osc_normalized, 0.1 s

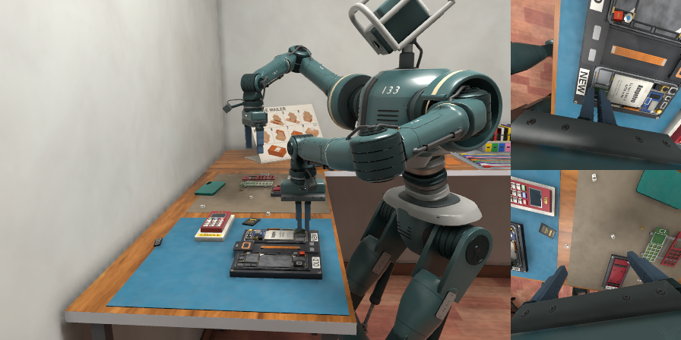R 362 -324 199, 1 0 -100, 0 -100 0, 110. L 348 26 45, 0 1 -100, 90 -43 0, 8. Base. Camera 756 898 429, -30 -92 -23, -95 32 -4

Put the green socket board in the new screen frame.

[0.000, 0.000, 0.000, 0.000, 0.000, 0.000, -1.00, 0.000, 0.000, -0.019, 0.000, 0.000, 0.000, 0.90, 0.000, 0.000, 0.000]
